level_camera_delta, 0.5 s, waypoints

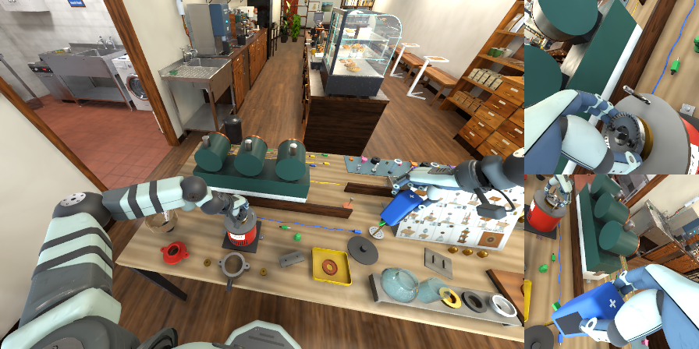R 367 364 275, 1 100 0, -58 0 82, 35, tips 20 12 104, 19 61 105, 5 58 104, -8 32 49. L -87 594 376, -2 100 -2, -50 -2 -87, 51, tips 13 -6 104, 20 -69 105, 5 -70 105, -9 -36 47. Base. Head 10 45. Camera 1565, 0 71 71, 100 0 0

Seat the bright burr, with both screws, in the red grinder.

R500499499500500500485t499531491i499483495m500487495r500500500 L499508500500500500485t500481498i498510499m501508499r500500500 B500500500
